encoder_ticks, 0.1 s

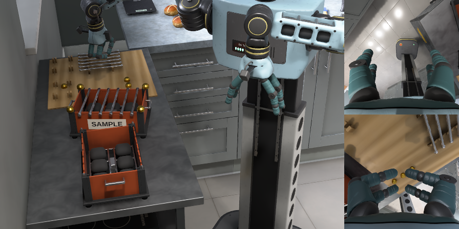R joints 65 140 -92 104 -82 76 -43, 61 -641 138, -18 -2 -98, -98 -10 18, 12, tips 19 -14 109, 19 14 109, -19 14 109, -19 -14 109. L joints 111 39 -88 111 -69 98 -17, 397 108 296, 0 0 -100, 0 -100 0, 112, tips 19 66 131, 19 -66 131, -19 -66 131, -19 66 131. Torso joints 792. Base. Camera 1498 512 960, -74 -44 -51, -49 87 -4
2782,3641,1005,3231,1113,2909,1560,12,19,-14,109,19,14,109,-19,14,109,-19,-14,109,3309,2497,1048,3309,1260,3167,1857,112,19,66,131,19,-66,131,-19,-66,131,-19,66,131,792,0,0,2048

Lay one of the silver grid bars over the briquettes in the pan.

2804,3645,932,3158,1080,2848,1351,12,19,-15,109,19,14,109,-19,15,109,-19,-14,109,3309,2498,1048,3309,1260,3168,1857,112,19,66,131,19,-66,131,-19,-66,131,-19,66,131,792,0,0,2048
